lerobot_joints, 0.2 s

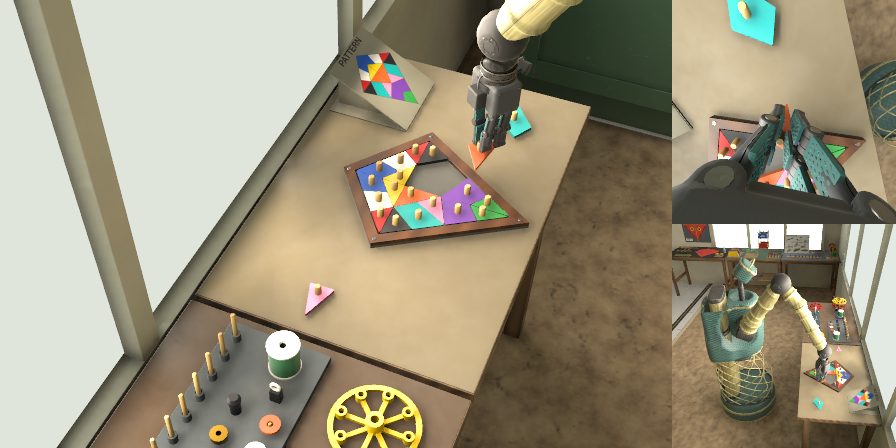R joints 154 18 -28 117 -6 -32 114, 562 -541 82, 0 -1 -100, -62 78 -1, 11. Torso joints 479. Base. Camera 523 787 1281, 16 -65 -74, -97 -23 -2
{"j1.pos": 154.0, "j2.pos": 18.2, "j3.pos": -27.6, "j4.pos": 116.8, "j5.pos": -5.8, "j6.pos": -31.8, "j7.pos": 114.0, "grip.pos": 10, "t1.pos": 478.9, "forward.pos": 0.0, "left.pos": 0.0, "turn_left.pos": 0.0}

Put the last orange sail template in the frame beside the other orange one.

{"j1.pos": 153.0, "j2.pos": 20.8, "j3.pos": -22.2, "j4.pos": 113.4, "j5.pos": -12.1, "j6.pos": -34.0, "j7.pos": 102.5, "grip.pos": 6, "t1.pos": 478.9, "forward.pos": 0.0, "left.pos": 0.0, "turn_left.pos": 0.0}
